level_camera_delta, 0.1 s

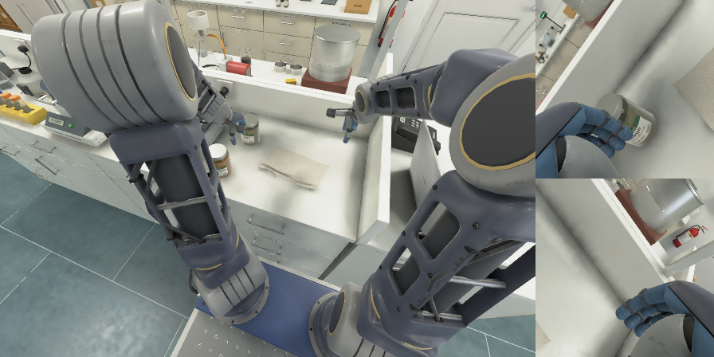R 246 434 506, -1 100 -1, 27 1 96, 47, tips 12 10 105, 18 69 106, 3 71 106, -11 70 102. L -102 481 545, -1 100 -1, -36 -1 -93, 47, tips 13 -11 105, 17 -70 106, 3 -70 106, -10 -71 102. Camera 635, 0 80 60, 100 0 0

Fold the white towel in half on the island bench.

R494527514500507500494t500500499i500500499m500500499r500495500 L538505520500507500488t499496500i500510500m500506500r500507500
